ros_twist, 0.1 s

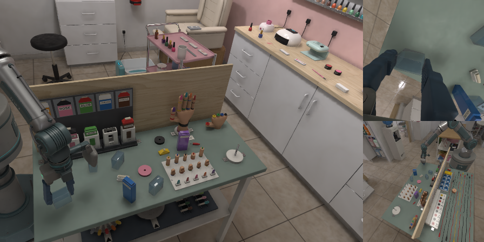R 268 -587 77, 1 -3 -100, 99 11 0, 58. Base. Camera 214 -1207 878, 50 59 -63, 82 -57 12

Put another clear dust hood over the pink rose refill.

twist: {linear: {x: 0.020, y: 0.089, z: 0.091}, angular: {x: -0.02, y: -0.01, z: 1.05}}
gripper: {position: 0.055}
cmd_vel: {linear: {x: 0.000, y: 0.000}, angular: {z: 0.00}}
